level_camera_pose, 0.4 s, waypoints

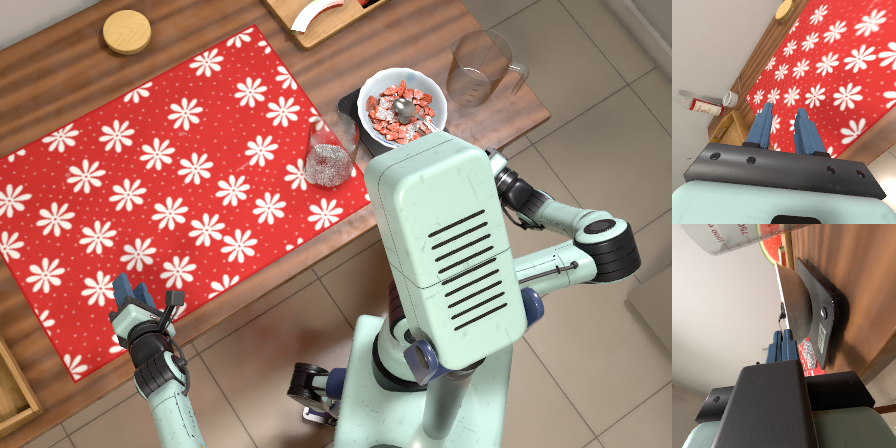R 359 1579 724, -75 7 65, 5 100 -5, 2. L -234 1468 380, -34 53 77, 67 71 -19, 32. Camera 1658, 8 94 32, 100 -8 0
R590895431425507565505600495002 L441867345466553577567571481032

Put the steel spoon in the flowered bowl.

R590895431425508565506600495030
